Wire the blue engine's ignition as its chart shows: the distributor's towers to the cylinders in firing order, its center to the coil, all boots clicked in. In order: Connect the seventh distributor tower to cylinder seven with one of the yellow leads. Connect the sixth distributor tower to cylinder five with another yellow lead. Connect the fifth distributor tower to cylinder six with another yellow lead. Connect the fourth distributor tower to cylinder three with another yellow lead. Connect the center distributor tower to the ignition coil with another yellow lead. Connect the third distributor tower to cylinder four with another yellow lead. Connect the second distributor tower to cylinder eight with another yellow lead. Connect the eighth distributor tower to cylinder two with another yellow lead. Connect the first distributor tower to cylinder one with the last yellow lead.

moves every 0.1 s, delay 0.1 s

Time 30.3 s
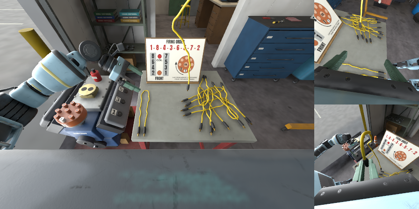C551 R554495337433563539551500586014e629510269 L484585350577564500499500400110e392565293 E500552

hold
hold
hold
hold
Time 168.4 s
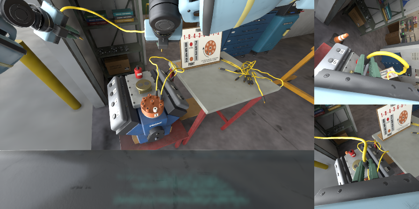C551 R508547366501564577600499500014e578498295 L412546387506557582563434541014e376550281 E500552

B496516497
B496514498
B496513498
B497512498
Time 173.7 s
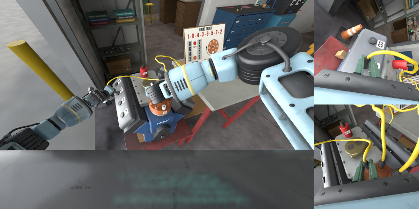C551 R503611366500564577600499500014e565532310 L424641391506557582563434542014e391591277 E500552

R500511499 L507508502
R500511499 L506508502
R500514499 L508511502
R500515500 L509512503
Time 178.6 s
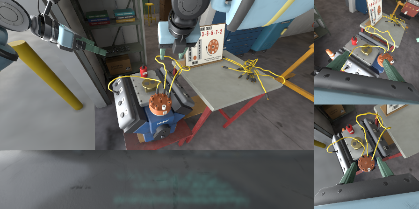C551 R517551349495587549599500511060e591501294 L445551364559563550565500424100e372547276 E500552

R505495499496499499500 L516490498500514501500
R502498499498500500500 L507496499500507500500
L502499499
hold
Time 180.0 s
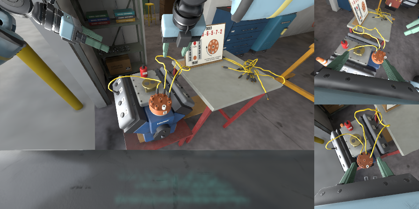C551 R519549348495589544599500512060e593502294 L452547364567564538550500413100e378546284 E500552

B504493498
B505490498
R501500501 B506488497
B507486496
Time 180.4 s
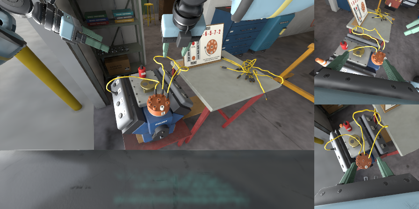C551 R519549348495589545599500512060e593502294 L452547364567564538550500413100e378546284 E500552

L500500500 B508484496
B509481495
B510479495
B512477494
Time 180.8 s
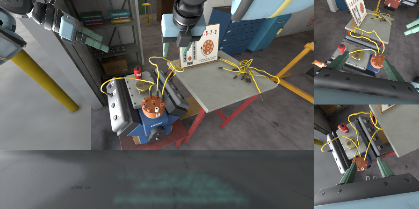C551 R519549348495589544599500512060e593502294 L451547364567564538550500413100e379546284 E500552

B513475494
B513473493
B514471493
B515470492
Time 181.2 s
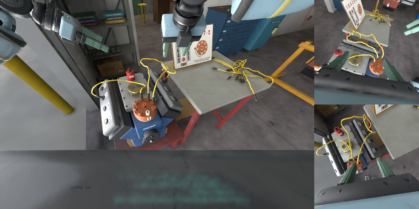C551 R519549348495589544599500512060e593502293 L451547364567564538550500413100e378546284 E500552

B516468492
B516466491
B517465491
B518464491
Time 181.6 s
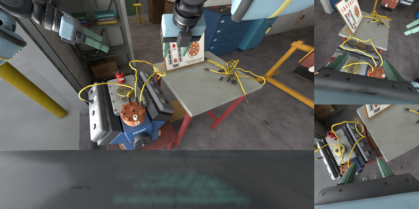C551 R519549348495589544599500512060e593502293 L451547364567564538550500413100e378546284 E500552

B518463491
B518462490
B519462490
B520461490
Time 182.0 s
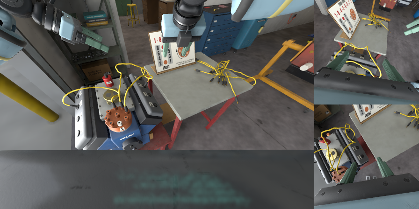C551 R519549348495589544599500512060e593502293 L451547364567564538550500413100e378546284 E500552

B520460490
B519459490
B520459489
B520459489
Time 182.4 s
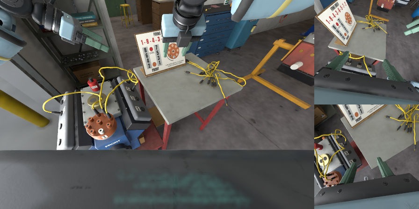C551 R519549348495589544599500512060e593502293 L451547364567564538550500413100e378546284 E500552

B520459490
B520460490
B520460490
B519461490
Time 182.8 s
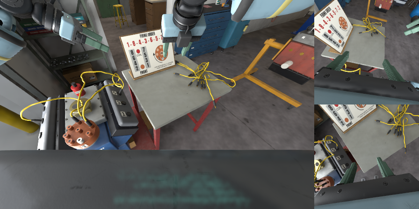C551 R519549348495589544599500512060e593502294 L451547364567564538550500413100e378546284 E500552

B519461490
B519462490
B518462490
B517463491
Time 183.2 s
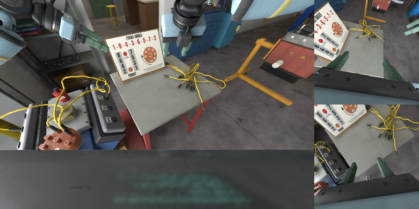C551 R519549348495589545599500512060e593502294 L451547364567564538550500413100e378546284 E500552

B517465491
B517467491
B516468492
B515469492
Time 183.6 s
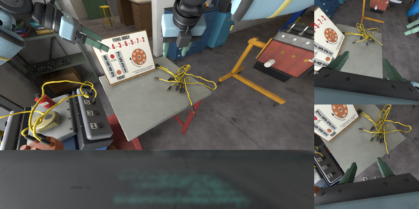C551 R519549348494589544599500512060e592502294 L451547364567564538550500413100e378546284 E500552

B514471493
B513473493
B513475494
B512477494
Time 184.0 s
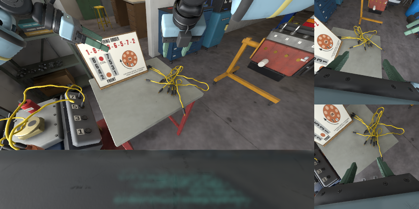C551 R519549348494589544599500512060e592502294 L451547364567564538550500413100e378546284 E500552

B511478494
B509481495
B508483496
B507485496
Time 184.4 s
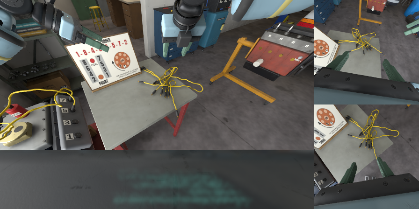C551 R519549348494589544599500512060e592502293 L451547364567564538550500413100e378546284 E500552

B506488497
B505490498
B504492498
B503495498
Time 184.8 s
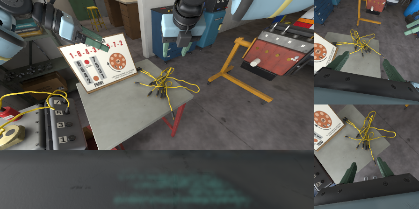C551 R519549348494589544599500512060e592502293 L451547364567564538550500413100e378546284 E500552

hold
hold
hold
hold
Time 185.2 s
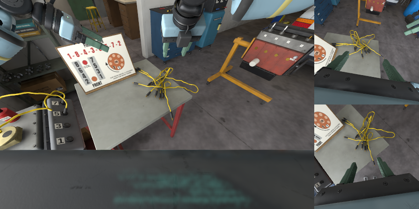C551 R519549348494589544599500512060e593502293 L451547364567564538550500413100e378546284 E500552

hold
hold
hold
hold
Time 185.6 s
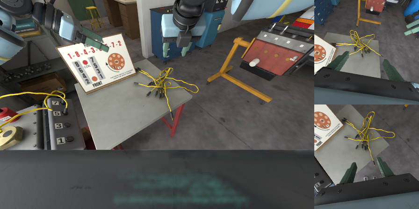C551 R519549348495589544599500512060e593502294 L451547364567564538550500413100e378546284 E500552

R501509499497499500500
R502520499494498499500
R504536498490497498500
R505548497486497498500
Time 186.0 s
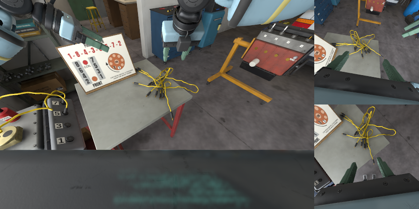C551 R519555348495592539599500514060e593504295 L451547364567564538550500413100e378547284 E500552

R506556496483496497500e497527514
R507558495482495497500e494528514
R507558495482495497500e492531515
R507559495482495496500e489535515
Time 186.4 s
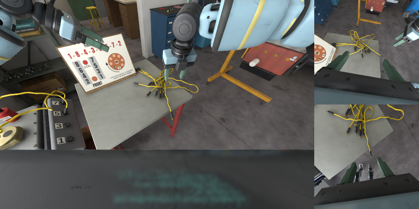C551 R522579347497599514598500520060e591515301 L451547364567564538550500413100e378546284 E500552

R507558495483495495500e486536514
R507557495483495495500e483536512
R508558495482495495500e480539511
R508557495483495495500e476540509
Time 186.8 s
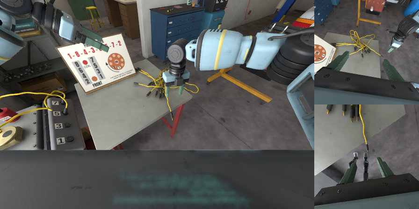C551 R525604344504599488596500527060e586531307 L451547363567564538550500413100e378546284 E500552

R508554496484496495500e473540506
R508550496485496495500e470539503
R505537496489497496500
R503524498493498497500
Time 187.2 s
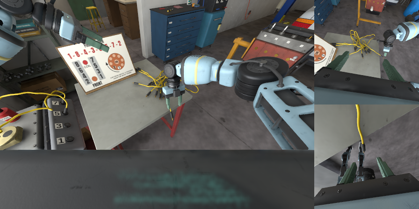C551 R528626343512593465594501533060e574548310 L451547364567564538550500413100e378547284 E500552

R502511499
hold
hold
R500500501500500500500
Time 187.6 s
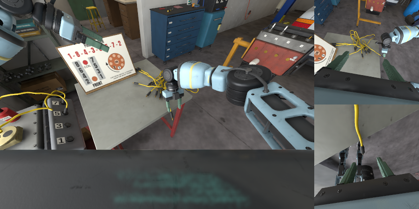C551 R529630343514591461594500534060e569554310 L451547364567564538550500413100e378547284 E500552

hold
hold
R498509499500503500474
R496519497500507500500
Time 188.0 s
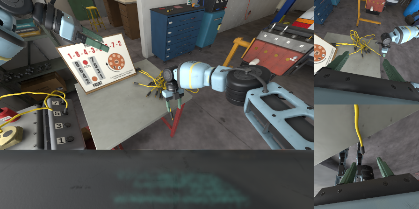C551 R529631343514591461594500534060e569554310 L451547364567564538550500413100e378547284 E500552

R495528496500511500500
R495531498500512499500
R496527499500508500500
R498520500
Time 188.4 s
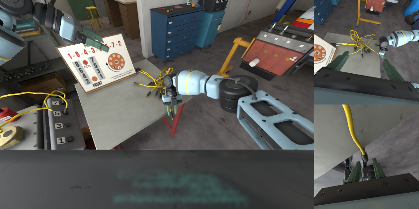C551 R526643342508591459598500519034e567562309 L451547364567564538550500413100e378547284 E500552

R500513502501501500500
R500509501
R500504501
R500502500
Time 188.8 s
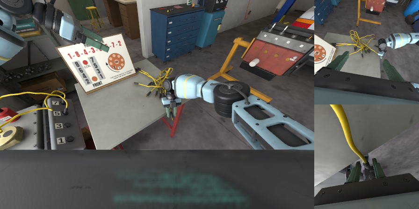C551 R526648342507591460598500518034e564566308 L451547364567564538550500413100e378547284 E500552

hold
hold
R500500500500500500482
hold
hold
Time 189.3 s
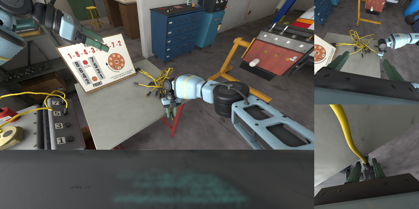C551 R526648342507591460598500518027e564567307 L451547364567564538550500413100e378547284 E500552

hold
R500500500500500500492
R500500500500500500492
R500500500500500500493
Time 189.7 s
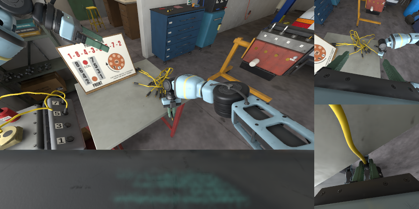C551 R526648342507591460598500518015e564567307 L451547364567564538550500413100e378547284 E500552

hold
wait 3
R500493500 L500500500500500500510
R500485500e506487504
R500474502501499500500e511478506
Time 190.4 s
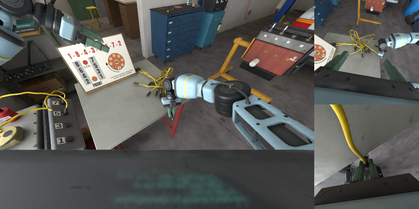C551 R526646342507591460598500518015e564566308 L451547364567564538550500413110e378547284 E500552

R499464503503498501500e516472506
R497454507508496502500e523463505
R496447512514494504500e525457503
R494446515518492505500e527456499
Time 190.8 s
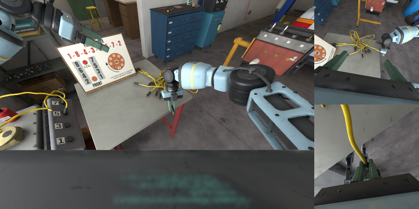C551 R525629344507595469597500522015e571553310 L451547363567564538550500413110e378546284 E500552

R493442518521490506500e526456496
R493443517520489507500e525460493
R492440518521490509500e524462491
R492440518520490509500e524467488
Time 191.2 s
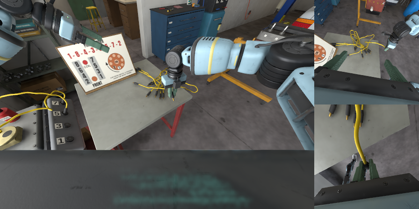C551 R523605351500600499593500537015e582535308 L451547363567564538550500413110e378546284 E500552

R492440517520490510500e523472488
R492440517520490510500e522476487 L500502500
R492441517519490511500e521480487 L500505500
R491438517519490512500e521483486 L500508500
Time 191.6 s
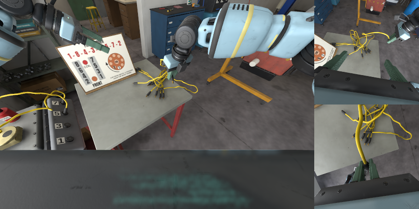C551 R519579358484595527586500550015e592522303 L451548364567564538550500413110e378547284 E500552

R491440515519490513500e520489488 L500514500
R490438515518490514500e518491489 L501517499
R491439514517490514500e515494491 L501522499
R492440513515491512500e511495492 L500524500
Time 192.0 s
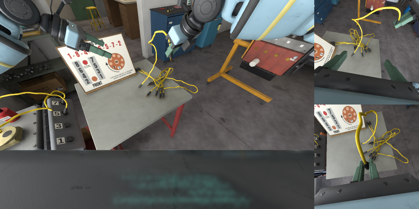C551 R515552364461579547578501563015e600516297 L452554363567564538550500413110e377549283 E500552

R494442510512493510500e506494494 L500525500
R496448506508496507500e500491496 L501528499
R498455503503498504500e495488497 L501530499
R499454501 L501527500
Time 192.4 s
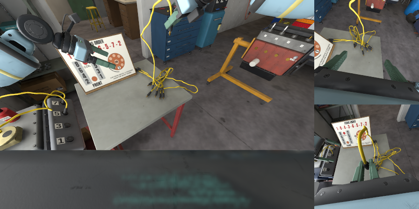C551 R513529368448566554572500570015e603513295 L452566363567564538549500413110e376554280 E500552

R499456501501500500500 L500527500
R499457501 L500526499
R500457500 L501522499
R501458499e484481496 L501519499
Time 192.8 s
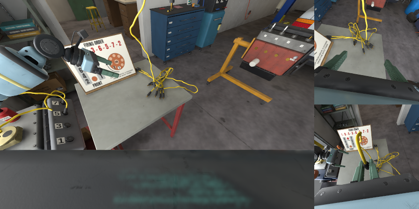C551 R513509368447565554571500570015e598507294 L452577363567564538550500413110e375558278 E500552

R500461500e483483496 L501515500
R500470500e485486497 L500510500
R500481500 L500506500
R500490501
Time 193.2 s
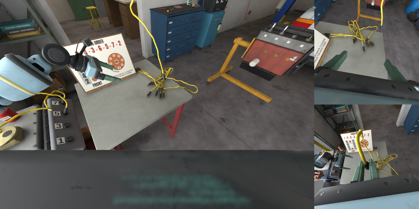C551 R513495368447565554571500570015e591500293 L452582363567564538550500413110e375561278 E500552

R500499501
R500500500500500501500
hold
hold
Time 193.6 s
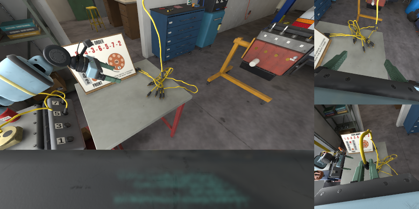C551 R513494368447565554571500570015e589499293 L453583363567564538550500413110e375561277 E500552

hold
hold
L500499499
hold
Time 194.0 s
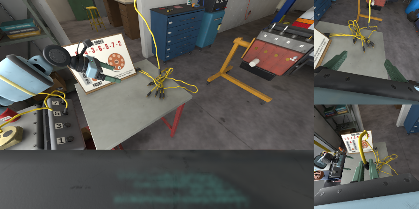C551 R513494368447565554571500570015e589499293 L453583363567564538550500413110e375561277 E500552

hold
hold
hold
hold
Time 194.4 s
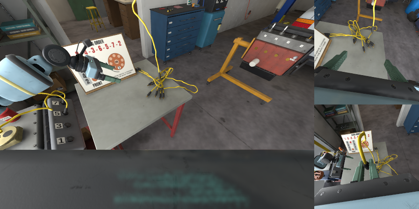C551 R513494368447565554571500570015e589499293 L453583362567564538550500413110e375561277 E500552

hold
hold
hold
hold
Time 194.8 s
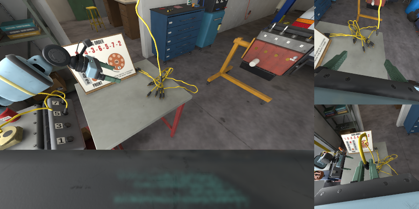C551 R513494368447565554571500570015e589499293 L452583362567564538550500413110e375561277 E500552

hold
hold
hold
hold
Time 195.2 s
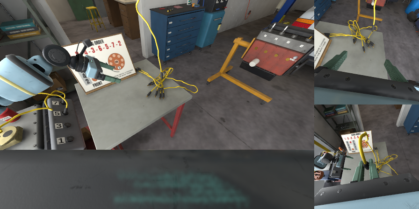C551 R513494368447565554571500570015e589499293 L453583362567564538550500413110e375561277 E500552

hold
hold
hold
hold
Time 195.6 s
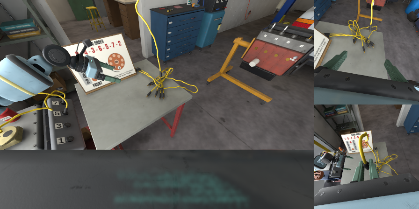C551 R513494368447565554571500570015e589499293 L453583362567564538550500413110e375561277 E500552

hold
hold
hold
hold
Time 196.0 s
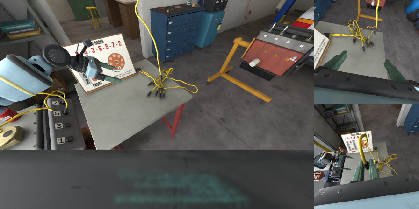C551 R513494368447565554571500570015e589499293 L453583362567564538550500413110e375561277 E500552

hold
hold
hold
hold
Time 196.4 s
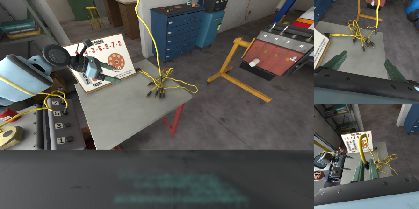C551 R513494368447565554571500570015e589499293 L453583362567564538550500413110e375561277 E500552

hold
hold
hold
hold
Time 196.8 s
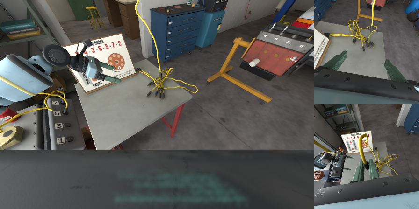C551 R513494368447565554571500570015e589499293 L453583362567564538550500413110e375561277 E500552

hold
hold
hold
hold
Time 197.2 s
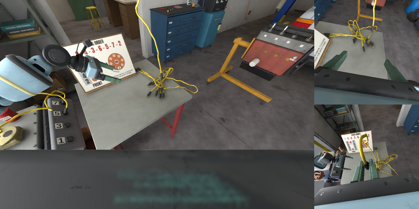C551 R513494368447565554571500570015e589499293 L453583362567564538550500413110e375561277 E500552

hold
hold
hold
hold
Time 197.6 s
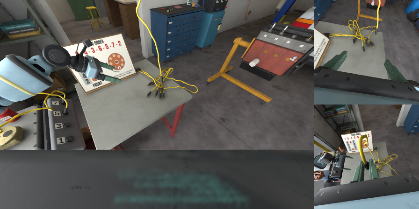C551 R513494368447565554571500570015e589499293 L453583362567564538550500413110e375561277 E500552

hold
hold
hold
hold
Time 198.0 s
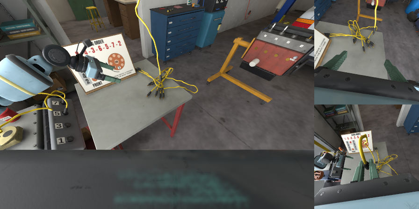C551 R513494368447565554571500570015e589499293 L453583362567564538550500413110e375561277 E500552

hold
hold
hold
hold
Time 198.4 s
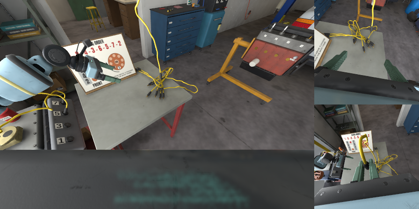C551 R513494368447565554571500570015e589499293 L453583362567564538550500413110e375561277 E500552

hold
hold
hold
hold
